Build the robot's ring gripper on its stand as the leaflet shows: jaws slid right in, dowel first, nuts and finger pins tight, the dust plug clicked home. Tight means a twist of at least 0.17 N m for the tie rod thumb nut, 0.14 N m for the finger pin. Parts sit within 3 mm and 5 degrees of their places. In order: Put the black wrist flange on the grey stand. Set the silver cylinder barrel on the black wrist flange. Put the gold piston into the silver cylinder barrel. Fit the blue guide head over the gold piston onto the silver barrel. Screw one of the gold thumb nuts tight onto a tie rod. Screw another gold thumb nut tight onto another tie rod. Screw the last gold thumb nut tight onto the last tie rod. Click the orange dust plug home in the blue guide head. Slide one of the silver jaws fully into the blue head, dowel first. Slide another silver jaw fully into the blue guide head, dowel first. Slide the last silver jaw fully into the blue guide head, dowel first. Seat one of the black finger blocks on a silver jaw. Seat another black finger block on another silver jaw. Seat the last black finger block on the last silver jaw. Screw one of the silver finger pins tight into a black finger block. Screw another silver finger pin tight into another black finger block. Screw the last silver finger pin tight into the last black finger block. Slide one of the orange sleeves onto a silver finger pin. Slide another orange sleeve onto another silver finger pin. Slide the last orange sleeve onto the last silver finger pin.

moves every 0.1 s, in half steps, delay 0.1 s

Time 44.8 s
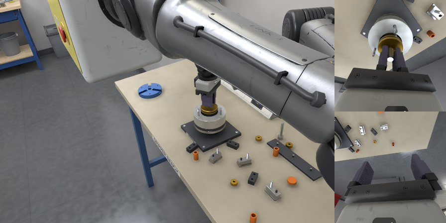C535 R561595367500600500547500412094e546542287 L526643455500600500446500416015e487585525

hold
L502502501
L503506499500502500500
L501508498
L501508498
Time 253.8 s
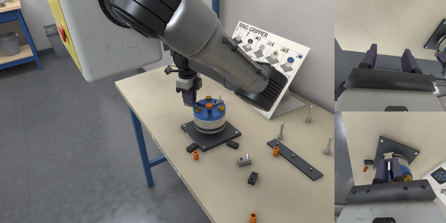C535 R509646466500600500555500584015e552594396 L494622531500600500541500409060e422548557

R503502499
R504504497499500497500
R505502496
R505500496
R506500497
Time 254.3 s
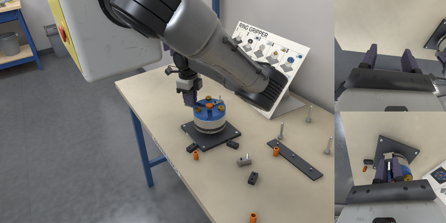C535 R510646465501600500555499584015e553594396 L494622531500600500541500409060e422548557

R507498495
R510498494
R510498494
R510498494
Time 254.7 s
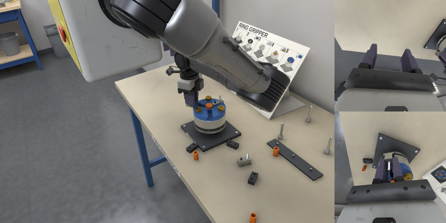C535 R511646464501600500555499584015e554593394 L494622531500600500541500409060e422548557

R510498494
R510500494
R510500494
R510498494
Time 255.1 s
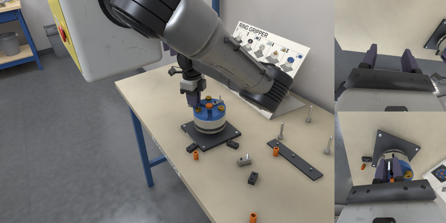C535 R513646463501600500555499584015e555593393 L494622531500600500541500409060e422548557

R510498494
R509498496
R507498495
R507498495
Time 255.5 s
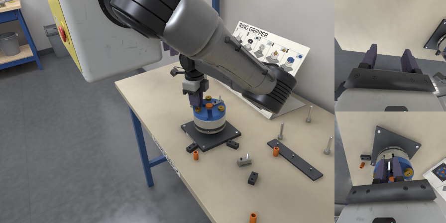C535 R515646462501600500555500584015e556593391 L494622531500600500541500409060e422548557

R510498494
R510500494
R510500494
R510498494
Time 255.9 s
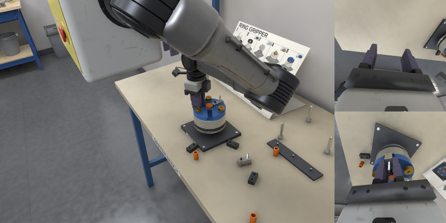C535 R517646460501600500555500584015e557592390 L494622531500600500541500409060e422548557

R510498494
hold
hold
hold
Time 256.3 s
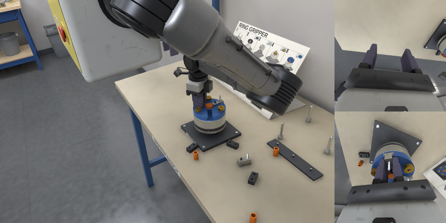C535 R518646460500600500555500584015e558592388 L494622531500600500541500409060e422548557

R503498499500500500500
hold
hold
hold
R503500499500500500511
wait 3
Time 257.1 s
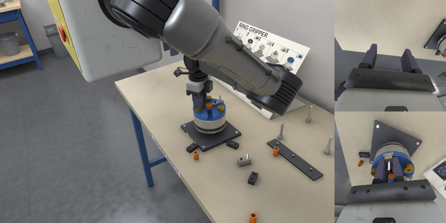C535 R518646460500600501555500584020e558592388 L494622531500600500541500409060e422548557

hold
hold
R501482498
R502460496
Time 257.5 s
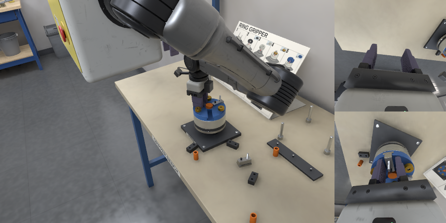C535 R519646459500600500555500584026e558592388 L494622531500600500541500409060e422548557

R506442492
R510438485498498499508
R517454473498490499500
R526480459500480500500
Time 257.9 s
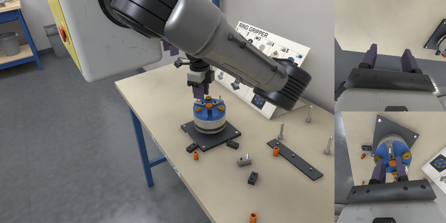C535 R520634457500600500554499584026e562588387 L494622531500600500541500409060e422548557

R539508439500470500500
R546526425500464500500
R550536418500462500500
R551538416500462500500
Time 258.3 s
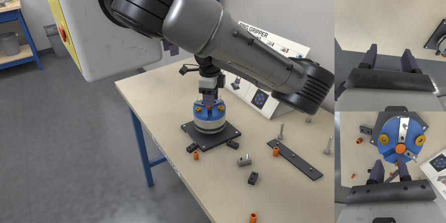C535 R528636444500600501534499594034e568584376 L494622531500600500541500409060e422548557

R552538414498462499500
R553538412498462499500
R552536414500462500500
R550534418500464500500
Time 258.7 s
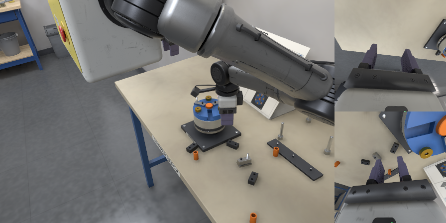C535 R539644426501600500507500600034e573578357 L494622531500600500541500409060e422548557

R545532427500466500500
R537532438500470500500
R526536455500480500500
R518542469500488500500
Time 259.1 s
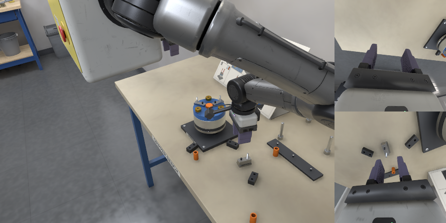C535 R548651412501600501484499599034e574572343 L494622531500600500541500409060e422548557

R510542485
R503534495
R500518500
R500506500
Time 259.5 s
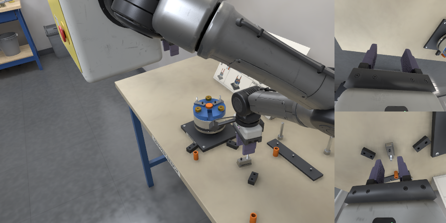C535 R549659409500600501480499598034e573574340 L494622531500600500541500409060e422548557

hold
hold
R499518502499498502500
R499536502
R499546502498498499500
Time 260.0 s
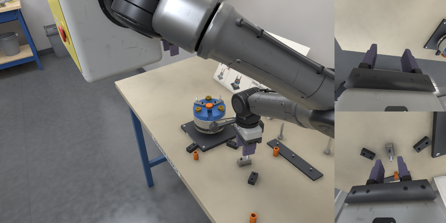C535 R550660409500600500480500598034e572575341 L494622531500600500541500409060e422548557

R498546499
R500542500500500500500
R500534500
R500520500
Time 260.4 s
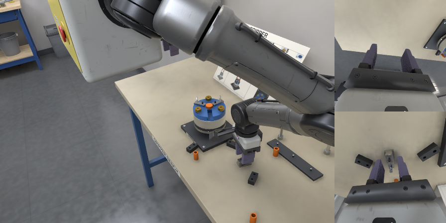C535 R549670409500600500479500598034e570579344 L494622531500600500541500409060e422548557

hold
R500500500
R500498500500500500466
hold
R500500500
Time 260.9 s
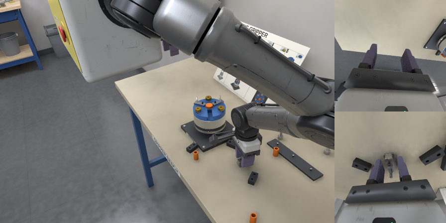C535 R549672409500600500479500598034e569581344 L494622531500600500541500409060e422548557

hold
hold
hold
hold
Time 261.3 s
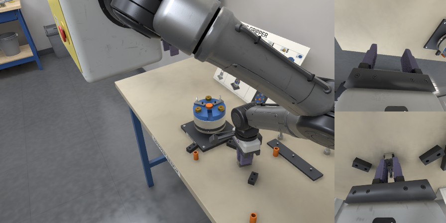C535 R549672409500600500479500598016e569581344 L494622531500600500541500409060e422548557

hold
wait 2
R500482500
R496464503500504500500
R491454509500522500500
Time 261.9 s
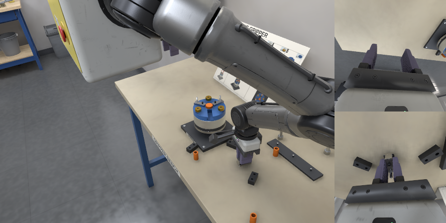C535 R549670409500600500479500598015e570580344 L494622531500600500541500409060e422548557

R481458515500544500500e499500497
R470462523500562500500
R466464527500572500500
R463466528500576500500
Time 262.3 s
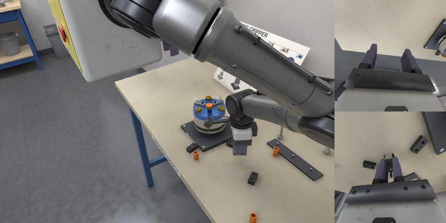C535 R545662413500600500514500599015e570580343 L494622531500600500541500409060e422548557

R464468526500578500500
R464468526500578500500
R465466529500578500500
R465466529500578500500
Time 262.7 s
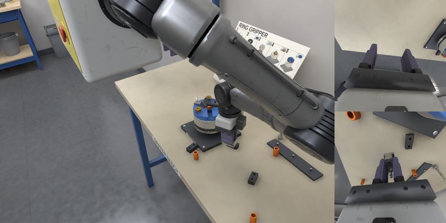C535 R537655418500600500564500577015e565586344 L494622531500600500541500409060e422548557

R464466526500578500500
R464466526500578500500
R466468527500576500500e471534521
R466472525500572500500
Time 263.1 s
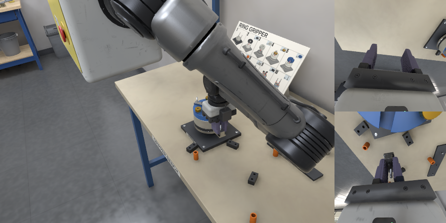C535 R530648424500600500595500531015e558594347 L494622531500600500541500409060e422548557

R472478524500564500500
R482496522500538500500
R493510521500514500500
R501512523
